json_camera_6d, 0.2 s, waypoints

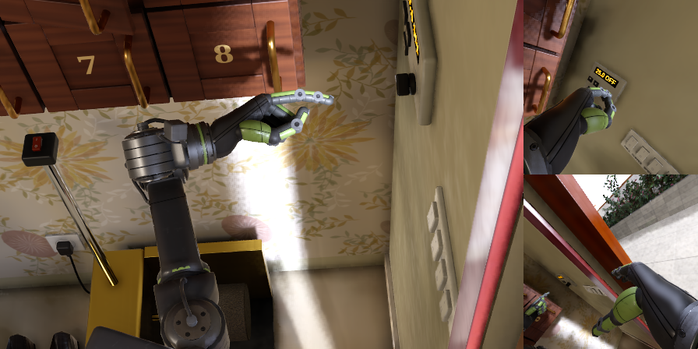R 160 347 916, -17 -63 75, 96 -26 0, 96, tips 15 -12 123, 21 106 124, 4 106 125, -13 107 122, -28 104 102. L 66 -45 1215, 92 40 3, -38 89 -27, 0, tips 33 -78 94, 29 -110 121, 5 -40 64, -10 -37 59, -22 -37 54. Camera 2412, -10 -54 -83
{"right": {"position": [0.160, 0.347, 0.916], "rotation": [-0.197, -0.728, -0.657, 0.965, -0.263, 0.002], "gripper": 0.096, "thumb": [0.015, -0.012, 0.123], "index": [0.021, 0.106, 0.124], "middle": [0.004, 0.106, 0.125], "ring": [-0.013, 0.107, 0.122], "little": [-0.028, 0.104, 0.102]}, "left": {"position": [0.066, -0.045, 1.215], "rotation": [0.136, -0.231, -0.964, -0.376, 0.888, -0.265], "gripper": 0.000, "thumb": [0.033, -0.078, 0.094], "index": [0.029, -0.110, 0.121], "middle": [0.005, -0.040, 0.064], "ring": [-0.010, -0.037, 0.059], "little": [-0.022, -0.037, 0.054]}}

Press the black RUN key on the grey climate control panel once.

{"right": {"position": [0.160, 0.347, 0.916], "rotation": [-0.197, -0.727, -0.657, 0.965, -0.263, 0.002], "gripper": 0.096, "thumb": [0.015, -0.012, 0.123], "index": [0.021, 0.106, 0.124], "middle": [0.004, 0.106, 0.125], "ring": [-0.013, 0.107, 0.122], "little": [-0.028, 0.104, 0.102]}, "left": {"position": [0.078, -0.056, 1.245], "rotation": [0.204, -0.173, -0.964, -0.257, 0.940, -0.223], "gripper": 0.000, "thumb": [0.033, -0.078, 0.095], "index": [0.029, -0.110, 0.121], "middle": [0.005, -0.041, 0.064], "ring": [-0.010, -0.038, 0.059], "little": [-0.022, -0.037, 0.055]}}
